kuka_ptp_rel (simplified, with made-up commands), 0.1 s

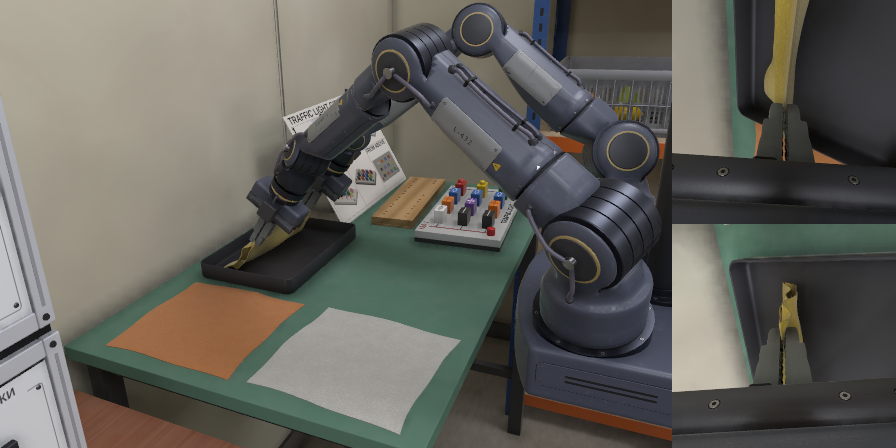R joints -15 53 -13 78 -35 19 123, 694 -145 86, 58 1 -82, -82 0 -58, 3. L joints -24 60 -13 72 -41 26 -42, 694 46 85, 58 0 -82, -82 0 -58, 2. Torso joints 496. Base. Camera 35 970 550, 43 -83 -37, -89 -45 -4

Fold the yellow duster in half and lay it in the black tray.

R: PTP_REL {A1 0.20, A2 -0.10, A3 0.43, A4 -0.58, A5 0.16, A6 0.68, A7 -0.43}
R: GRIP(3.3)
L: PTP_REL {A1 0.32, A2 -0.03, A3 0.52, A4 -0.74, A5 0.20, A6 0.70, A7 -0.65}
L: GRIP(1.9)
